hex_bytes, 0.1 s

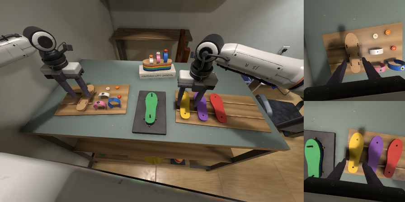R 164 412 315, 0 100 1, 99 0 -12, 62. L -353 409 366, -2 100 0, 100 2 4, 60. Base. Head 10 52. Camera 473, 0 78 62, 100 0 0

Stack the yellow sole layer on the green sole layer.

7FA802842800800800835800800800800800800889800800800800800
